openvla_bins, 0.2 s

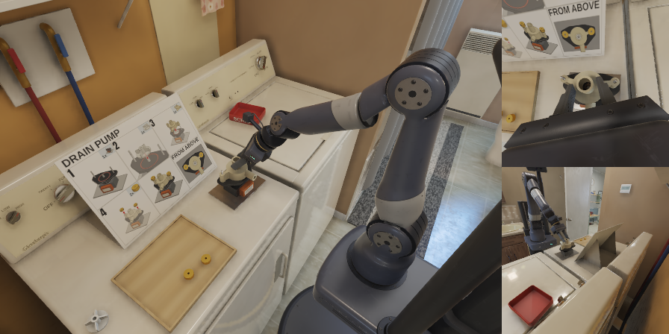R -39 -20 934, -60 41 69, 34 -65 68, 42. Camera 757, 0 -73 -69

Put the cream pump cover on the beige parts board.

125 132 134 128 128 128 97
